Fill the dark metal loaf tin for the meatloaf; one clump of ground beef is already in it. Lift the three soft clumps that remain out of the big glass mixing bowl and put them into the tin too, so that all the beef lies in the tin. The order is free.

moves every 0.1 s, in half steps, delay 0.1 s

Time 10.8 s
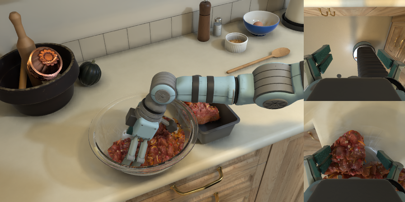C541 R477661387454589495496503600118e562603380 L545632211500600500462500593120e598591233

R499526525504500500467
R502516517
R505506506504500500460
R506504504506500499460
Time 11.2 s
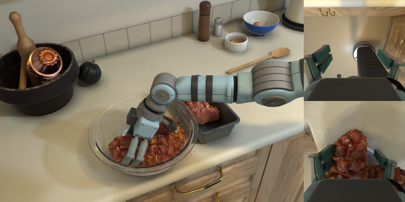C541 R477662389454588495496503600099e562602381 L545632211500600500462500593120e598591233

R506504504506498499460
R507504505504498500490
R508504507504498498490
R508506507504498498490
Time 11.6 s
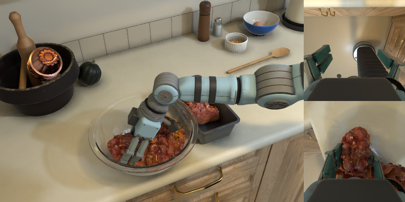C541 R478661388453588496496502600070e564605382 L545632211500600500462500593120e598591233

R506504504504498498490
R507506505504498498490
R505506504502498499490
R504506507502498499490
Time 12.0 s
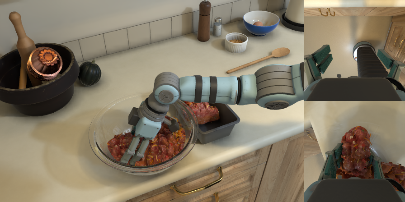C541 R479661388453588496496502600062e565606383 L545632211500600500462500593120e598591233

R504506507504498498490
R504506507504498498490
R504508507502500499490
R504508507502500499490
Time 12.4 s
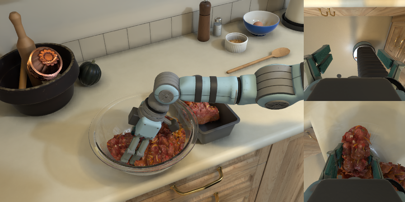C541 R478661388453588496496502600057e565606383 L545632211500600500462500593120e598591233

R505508506504498498490
R505508506504498498490
R504508507502498499490
R504508507502498499490
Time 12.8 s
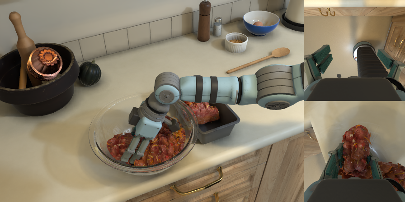C541 R479661388453588497496502600053e565606383 L545632211500600500462500593120e598591233

R504508507504498498490
R503508505503500496490
R503508505501500497490
R504508507502498499490
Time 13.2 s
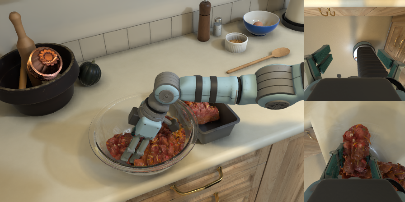C541 R479660388454589497496502600049e565606383 L545632211500600500462500593120e598591233

R504508507502498499490
hold
hold
R503498505
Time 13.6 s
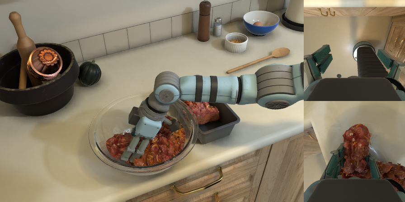C541 R479660388453588496496502600047e565606383 L545632211500600500462500593120e598591233

R503486505504498498490
R503472505
R503456505501498497490
R505432504500498496490
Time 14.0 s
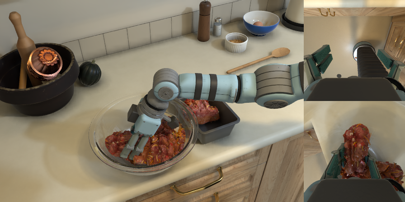C541 R478657389454589497496501600042e565606384 L544632212500600500462500593120e598591233

R507412505501496493490
R509398504503492487490
R512392510505490484490
R523400522504488482490
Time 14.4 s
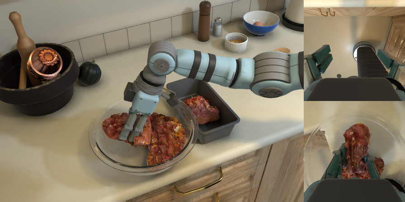C541 R480639390460592497492500600038e562600385 L545632212500600500462500593120e598591233

R534416541503486480490
R551448564503486483490
R562478578502486486490
R568492584501488488500
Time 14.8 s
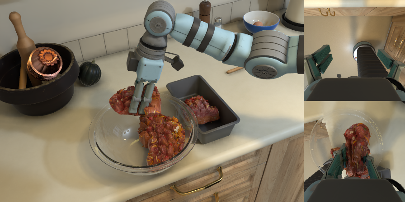C541 R488625400472596496482499598035e559589389 L544632211500600500462500593120e598591233

R571498585500488491500
R571498585500488491500
R571498585499488494500
R567500583498488496490
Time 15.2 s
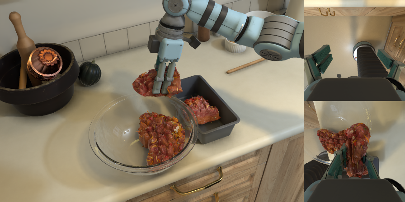C541 R502625418478597493473501596034e568588403 L545632212500600500462500593120e598591233

R570504583498488496500
R566512581499488498490
R561518575500490500490
R547516557500492500500
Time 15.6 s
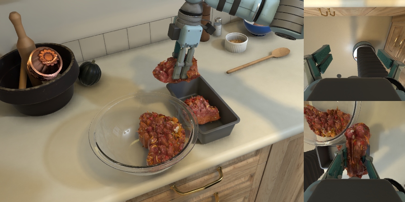C541 R515628436479597489465503594031e580582416 L545632212500600500462500593120e598591233

R533512537500494500500
R517506516
hold
hold
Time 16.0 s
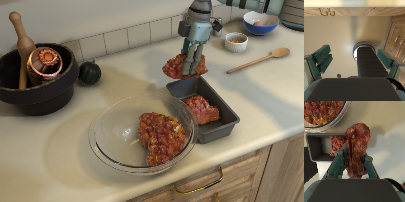C541 R521631443479597488461503592030e586578421 L545632212500600500462500593120e598591233

R502496499501500502490
hold
R503496501500500500500
R502496499
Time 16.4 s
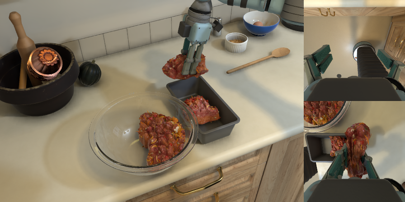C541 R521631443479597489461502592029e587577421 L545632212500600500462500593120e598591233

hold
hold
hold
R503496496
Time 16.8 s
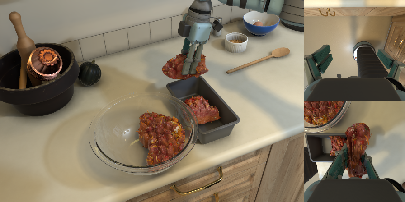C541 R521631443479597488462503592028e586578421 L544632212500600500462500593120e598591233

R503496496500500500490
hold
R502496499
hold
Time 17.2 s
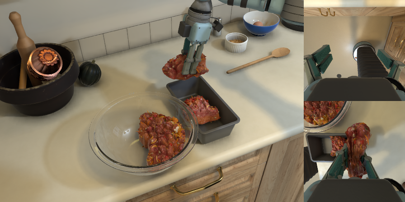C541 R521631443479597488462503592027e587577421 L545632212500600500462500593120e598591233

R502496499500500500504
hold
hold
R502514499
R502536499
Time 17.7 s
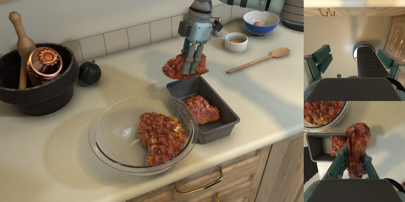C541 R521631443479597488462503592028e587577421 L544632212500600500462500593120e598591233

R499556498501500502500
R499568498
R500564500501500502500
R500552500
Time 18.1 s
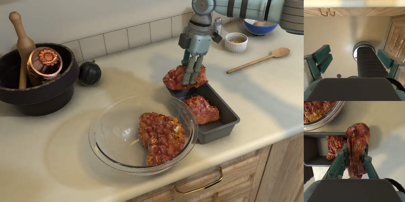C541 R521642443478597488461503592027e586583420 L545632212500600500462500593120e598591233

R500540500501502502500
R501536497
R500536500503500501500
R498538501
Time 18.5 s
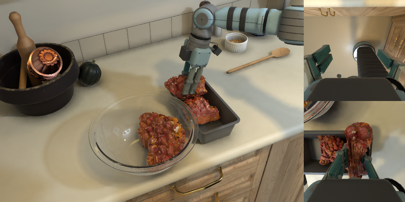C541 R522651442476596488462503593027e585589418 L545632211500600500462500593120e598591233

R498538501
R500538500502500499520
R501524497
R504510494
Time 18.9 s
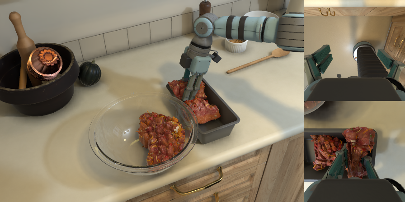C541 R521658442476596489462501593027e584592416 L545632211500600500462500593120e598591233

R504506494
hold
R502502499
hold
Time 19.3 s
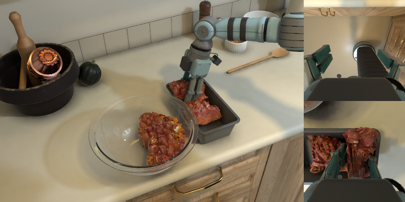C541 R522659441476596489462501593046e586592417 L545632211500600500462500593120e598591233

R502502499
hold
hold
R504484500
R505464502499500498500
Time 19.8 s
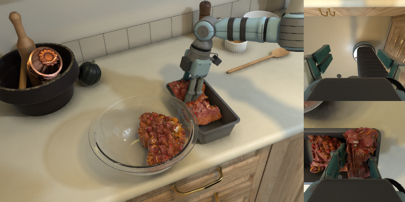C541 R522659441476596489462501593046e586592417 L545632212500600500462500593120e598591233

R509442504498498496500
R510426502497500495505
R507422496496510493500
R502430490495522489511
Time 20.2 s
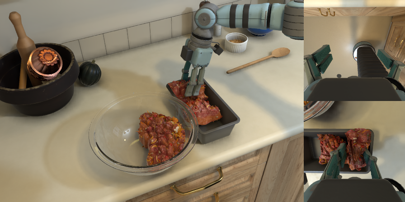C541 R523648442478597489462502593048e589584421 L545632212500600500462500593120e598591233

R495438487492528488500
R491442482493534490507
R489456474495534491500
R486466464495536491508
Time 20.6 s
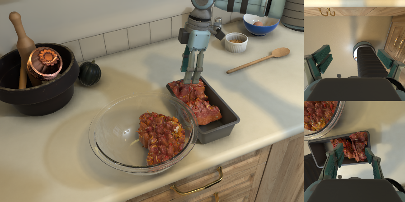C541 R522634440482598489481508598064e587579421 L545632211500600500462500593120e598591233

R484478452495536494500
R482490444495536496508
R480498438495536496500
R479500437495536498507
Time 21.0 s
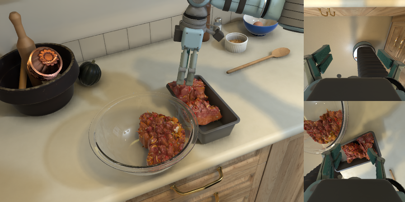C541 R518629430484598491509510599078e585581420 L545632212500600500462500593120e598591233

R478502435495536498500
R479502437495536498508
R479500437495536498500
R479500437496536500507
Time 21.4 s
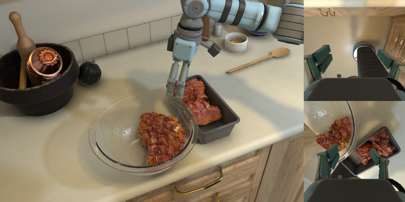C541 R514629417484598493535513593091e581587415 L545632212500600500462500593120e598591233

R479502437494536501500
R479504437494534501508
R479506437496534500500
R478508439496536500508
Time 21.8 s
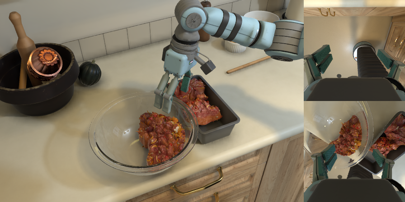C541 R509630403482598494559515579104e576594408 L545632212500600500462500593120e598591233

R480512438495536498500
R482514442496534497505
R483516450499528498500
R486516460499522498500
